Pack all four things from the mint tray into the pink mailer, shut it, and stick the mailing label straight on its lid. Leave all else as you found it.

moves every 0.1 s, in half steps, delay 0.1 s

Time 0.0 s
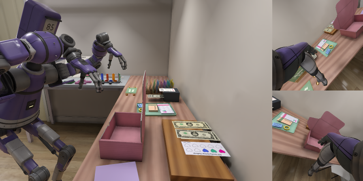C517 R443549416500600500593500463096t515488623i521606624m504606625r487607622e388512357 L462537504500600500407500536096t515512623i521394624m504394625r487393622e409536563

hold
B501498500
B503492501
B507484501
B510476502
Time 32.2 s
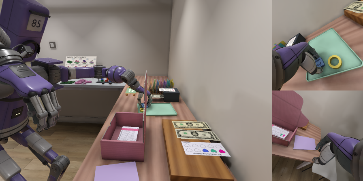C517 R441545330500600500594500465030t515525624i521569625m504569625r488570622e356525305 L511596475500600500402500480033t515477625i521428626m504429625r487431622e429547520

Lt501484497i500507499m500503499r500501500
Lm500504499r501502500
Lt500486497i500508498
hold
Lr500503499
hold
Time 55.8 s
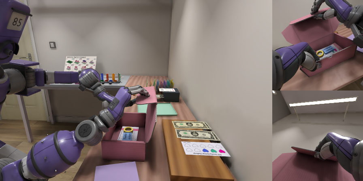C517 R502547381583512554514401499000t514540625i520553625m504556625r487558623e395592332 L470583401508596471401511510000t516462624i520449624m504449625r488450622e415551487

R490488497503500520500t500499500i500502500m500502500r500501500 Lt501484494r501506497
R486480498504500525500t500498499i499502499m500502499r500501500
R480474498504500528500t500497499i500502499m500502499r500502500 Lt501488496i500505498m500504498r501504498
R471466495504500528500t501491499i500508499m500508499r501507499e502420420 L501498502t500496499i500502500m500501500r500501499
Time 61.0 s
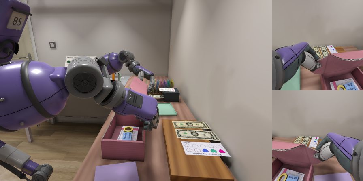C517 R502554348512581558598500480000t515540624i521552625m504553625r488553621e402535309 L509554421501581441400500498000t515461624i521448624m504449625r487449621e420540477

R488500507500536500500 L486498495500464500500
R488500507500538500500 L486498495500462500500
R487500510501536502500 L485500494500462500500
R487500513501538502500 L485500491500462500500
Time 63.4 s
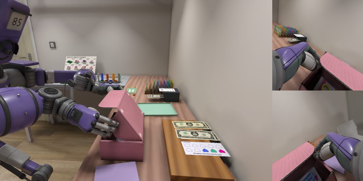C517 R477565360575554537551489415001t517539624i522557626m505552625r488551620e394537298 L483564414567554449434512426001t518462624i522443626m504448626r488452620e412549491

hold
Rt498515494i499489496m500495498 Lt496483493i498513495m500506497
Rt499505498i500496499m500498499 Lt495485494i499512496
R502506509t500499500i500501500m500501500r500501500 Lt495486495m500505497
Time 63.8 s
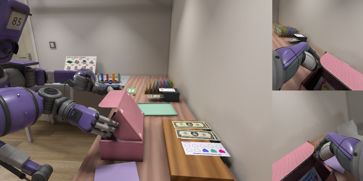C517 R477565360575555538551489415001t517538624i521557626m505552625r488551620e393537298 L483564414567554449434512425001t517462624i521443626m504448625r488452620e412549491

R501506507t500499500i500502500m500502500r500502500 Lt495487495m500505498
R499506506t500499500i500502500m500503500r500503500 Li499511496m500504498
R495504504t500498500i500502500m500503500r500503500 Lt495487495
R481502505t500495500i500504500m500507500r500508500
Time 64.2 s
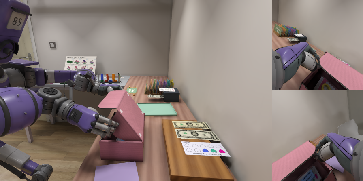C517 R476565361574555539552489415006t517536624i522560626m505555625r488553620e393537298 L483565414567555449434511426002t517463624i522443626m504449625r488452620e412549491

R465498504t499489500i500510499m500512500r500509500 Li499510497
R455492494t498485500i499516498m500515500r500513501 Lt495488496
R455486482498498501500t498482500i499520498m500518501r500515501e470488475
R466476463495494504500t499482500i499517500m500518501r500519501
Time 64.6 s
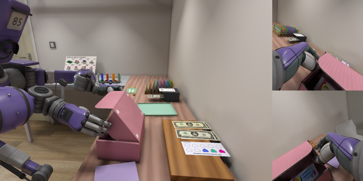C517 R468564360573555539553490416033t516524625i521574625m505569625r488565621e391537296 L483565414566555448433511426001t516463624i521444626m504449625r488452620e412549491

R486466453492490509500t500484500i500511501m500516500r499521500 L500508497
R503462462487484515500i500504501r499514500
R514462479480480520500m499505499r499508500
R519462488479476522500
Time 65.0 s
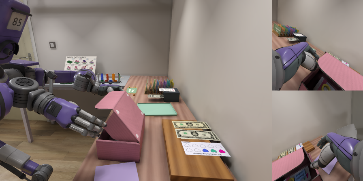C517 R466557352565564541561488422067t515506625i521589625m505587625r487587622e381532288 L483565414566555448433511426001t515463624i521444626m504449625r488452620e412550491

R520462490480476520500r500501500 Lm501502499r500499501
R519462492480476520500
R522464498479476522500e507460515
R523468507478476520500
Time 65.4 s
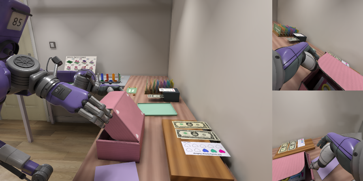C517 R469550350546579540576488436068t515505625i521588625m504588625r487589622e380526289 L483565414566555448433511426002t515463624i521444626m504449625r488451621e412550491

R525472513479476519500e532478531
R525476516480476520500e539492533
R526480518480476520500e538484539
R527478522479476519500
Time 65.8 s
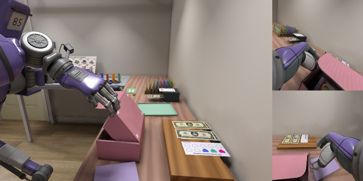C517 R474544353525591533588492454068t515505625i521588625m504588625r487589622e386520295 L482565414566555449433511426002t515463624i521444626m504449625r488451621e412550491

R527478525479478519500
R527484535480478520500
R527490548480476520500
R525498559481478518500
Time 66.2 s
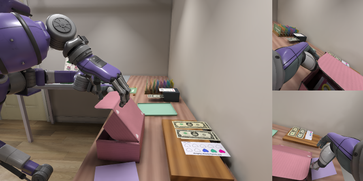C517 R479540360506597522596501470068t515505625i521588625m504588625r487589622e395515307 L482565414566555449433511426002t515463624i521444626m504449625r488451621e412550491

R523504566482480516500
R522506571484482515500
R521506570485484514500
R517508558487486510500
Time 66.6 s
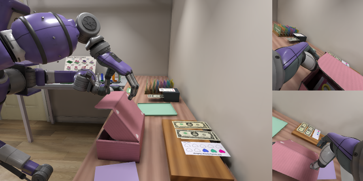C517 R483541374491599509598510485068t515505625i521588625m504588625r487589622e404512326 L482565414566555449433511426002t515463624i521444626m504449625r488451621e412550491

R513506540491490507500
R509502521494494505500
R504502512
R502502503
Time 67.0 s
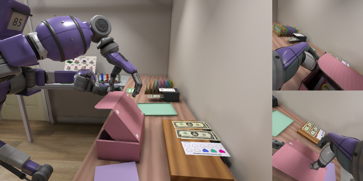C517 R485541381485599501598515491068t515505625i521588625m504588625r487589622e408512342 L483565414566555448433511426002t515463624i521444626m504449625r488451621e412550491

Lm500502499r500501500
hold
hold
R490514497500502500500e495496481
R479530499
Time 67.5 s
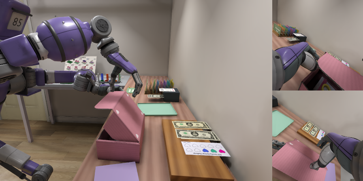C517 R485542382485599501598515490068t515505625i521588625m504588625r487589622e409512342 L483565414566555448433511426002t515463624i521444626m504449625r488452621e412550491

R472538496500504500500
R472540496 Lt497490497i499507498m500501500r500501500
R482532499501502502500 Lt499497499i500503499
R488526501501502502500 L500508497t500501500i500499500m500499500r500499500
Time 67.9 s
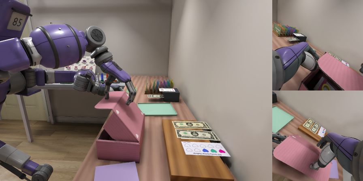C517 R479550381486599502598514488068t515505625i521588625m504588625r487589622e407513333 L482565414566555448433511426002t515463624i521444626m504448625r488452621e412550491

R496516501 L499508498t500501500i500499500r500498500
Lt500501500i500498500m500497500r500497500
R500502500 L499502498t500502500i500498500m500497500r500496500
L493502501t500506500i500495500m500492500r500492500
